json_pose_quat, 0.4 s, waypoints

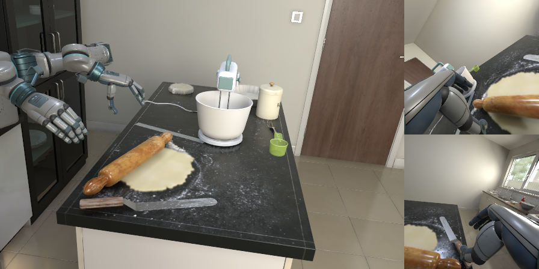R 526 -19 209, 35 41 -84, 94 -21 28, 49, tips 15 17 122, 21 80 123, 4 81 122, -12 83 119, -27 85 106. L 480 269 185, 23 20 -95, -75 -58 -31, 78, tips 15 -1 122, 21 -94 122, 4 -94 123, -12 -94 120, -28 -94 102. Camera 1179 -668 616, -38 83 -41, 89 44 8
{"right": {"position": [0.526, -0.019, 0.209], "rotation": [0.045, -0.727, -0.627, -0.277], "gripper": 0.049, "thumb": [0.015, 0.017, 0.122], "index": [0.021, 0.080, 0.123], "middle": [0.004, 0.081, 0.122], "ring": [-0.012, 0.083, 0.119], "little": [-0.027, 0.085, 0.106]}, "left": {"position": [0.480, 0.269, 0.185], "rotation": [0.142, -0.888, 0.433, -0.061], "gripper": 0.078, "thumb": [0.015, -0.001, 0.122], "index": [0.021, -0.094, 0.122], "middle": [0.004, -0.094, 0.123], "ring": [-0.012, -0.094, 0.120], "little": [-0.028, -0.094, 0.102]}}

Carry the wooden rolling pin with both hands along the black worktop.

{"right": {"position": [0.528, -0.006, 0.163], "rotation": [0.004, -0.692, -0.663, -0.286], "gripper": 0.055, "thumb": [0.015, 0.013, 0.122], "index": [0.021, 0.083, 0.123], "middle": [0.004, 0.082, 0.122]}, "left": {"position": [0.510, 0.249, 0.148], "rotation": [0.214, -0.829, 0.516, 0.013], "middle": [0.004, -0.094, 0.122], "ring": [-0.013, -0.095, 0.120], "little": [-0.028, -0.095, 0.102]}}
